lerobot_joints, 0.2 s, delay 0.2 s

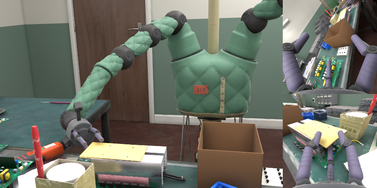R joints 34 93 -3 28 86 69 19, 797 -321 847, 76 65 -1, 57 -65 50, 46. L joints 39 43 13 84 72 78 11, 595 296 993, 52 -85 -7, -81 -47 -34, 102. Torso joints 245. Camera 1591 40 1236, -93 -24 -27, -24 97 -4
{"right_j1.pos": 33.6, "right_j2.pos": 93.3, "right_j3.pos": -2.6, "right_j4.pos": 27.8, "right_j5.pos": 86.2, "right_j6.pos": 68.6, "right_j7.pos": 18.8, "right_grip.pos": 45, "left_j1.pos": 38.9, "left_j2.pos": 42.7, "left_j3.pos": 12.7, "left_j4.pos": 83.6, "left_j5.pos": 72.3, "left_j6.pos": 77.6, "left_j7.pos": 10.7, "left_grip.pos": 100, "t1.pos": 244.5}

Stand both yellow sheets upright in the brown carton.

{"right_j1.pos": 33.4, "right_j2.pos": 94.3, "right_j3.pos": -3.2, "right_j4.pos": 26.8, "right_j5.pos": 86.4, "right_j6.pos": 68.4, "right_j7.pos": 19.3, "right_grip.pos": 0, "left_j1.pos": 39.0, "left_j2.pos": 42.7, "left_j3.pos": 12.7, "left_j4.pos": 83.5, "left_j5.pos": 72.2, "left_j6.pos": 77.7, "left_j7.pos": 10.8, "left_grip.pos": 100, "t1.pos": 244.6}
